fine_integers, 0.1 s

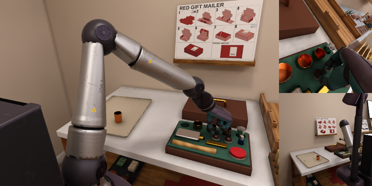R 475 -308 75, 0 0 -100, 48 -88 0, 8, tips 15 30 124, 15 62 126, 7 45 63, -10 43 56, -22 42 51. Base. Camera -203 -313 521, 82 42 -39, 42 -90 -7
47507,-30819,7519,-30401,-7783,-57,790,1481,3029,12425,1549,6157,12568,671,4482,6293,-1040,4318,5556,-2206,4181,5058,0,0,0

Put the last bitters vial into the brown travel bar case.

47507,-30793,7562,-30410,-7786,-61,1552,1481,2429,12425,1449,6857,12568,671,4282,6593,-1040,4118,5956,-2206,3981,5458,-12,-7,4
